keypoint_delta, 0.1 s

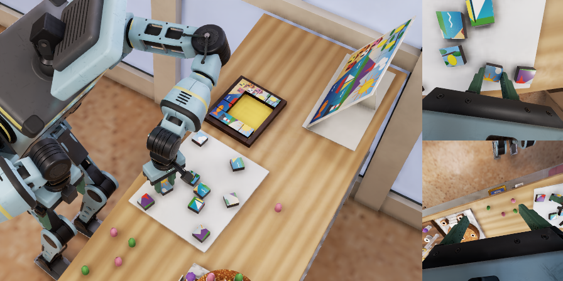R -291 1356 753, 0 100 0, 57 0 82, 110. L -58 1549 941, -1 100 0, -81 0 -59, 35. Base. Camera 1579, 4 81 58, 100 -5 0

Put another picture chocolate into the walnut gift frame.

L500497500504501503496501497 B500500500
